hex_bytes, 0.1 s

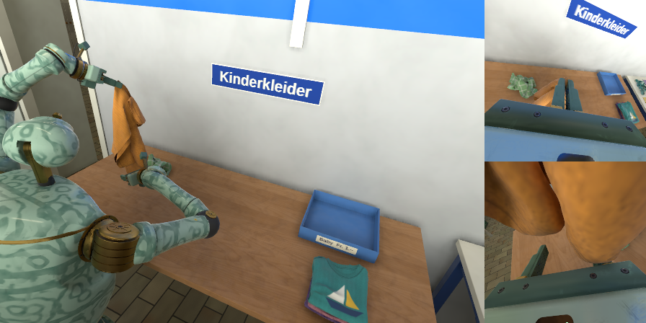R -440 691 1012, -68 37 63, 68 -1 73, 70. L -440 303 1019, 62 50 60, 75 -16 -64, 4. Base. Camera 1665, 3 51 86, 100 -6 0

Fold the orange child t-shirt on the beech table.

8208278618008008005D5800800800800800800FA9800800800
